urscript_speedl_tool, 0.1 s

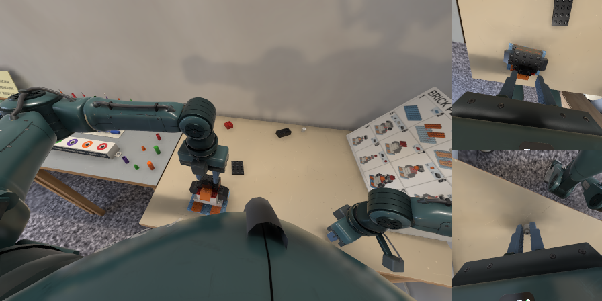R 316 529 126, 1 100 1, -92 1 -40, 15. L -51 411 249, 0 100 0, 97 0 -23, 39. Base. Head 10 50. Camera 561, 0 76 64, 100 0 0

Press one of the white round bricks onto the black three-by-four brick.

speedl(in_tool([-0.001, 0.000, -0.047, 0.00, 0.00, 0.00]), a=5) # right
rq_move(255) # right
speedl(in_tool([0.000, 0.000, 0.000, 0.00, 0.00, 0.00]), a=5) # left
rq_move(166) # left
set_base([0.000, 0.000, 0.00])
set_head([0.00, 0.00])
